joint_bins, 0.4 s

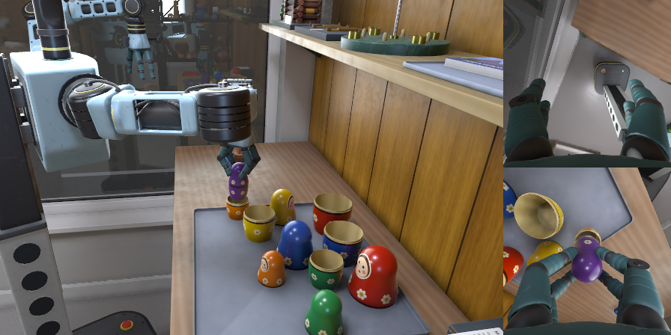R joints 102 60 -104 118 93 -83 -60, 420 -221 149, 0 0 -100, -45 89 0, 22, tips 19 -19 130, 19 18 130, -19 19 129, -19 -20 130. L joints 0 118 23 116 124 -96 124, 363 327 336, 0 0 -100, 0 -100 0, 112, tips 19 66 131, 19 -66 131, -19 -66 131, -19 66 131. Torso joints 708. Base. Camera -102 -1002 588, 53 74 -41, 82 -58 2

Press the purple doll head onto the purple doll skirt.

111 127 120 127 110 144 130 15 128 128 128 128 128 128 128 128 128 128 128 128 128 128 128 128 128 128 128 255 128 128 128 128 128 128 128 128 128 128 128 128 128 128 128 128
